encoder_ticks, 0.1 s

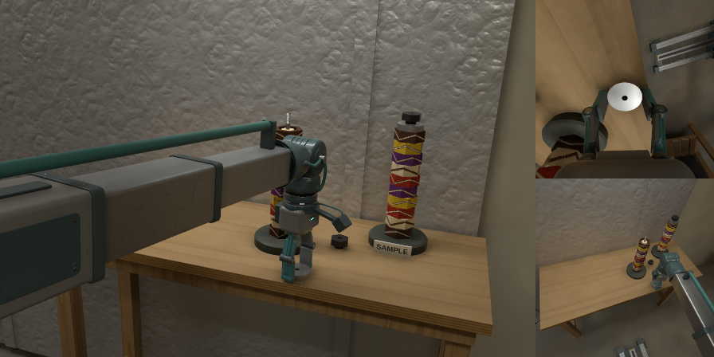R joints 11 85 186 187 0 -85 -86, 864 -162 16, 0 0 -100, -97 26 0, 53. Torso joints 567. Camera -42 -410 506, 90 31 -31, 34 -94 3
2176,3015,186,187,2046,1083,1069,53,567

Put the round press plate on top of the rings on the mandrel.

2176,3015,186,187,2046,1083,1069,45,567
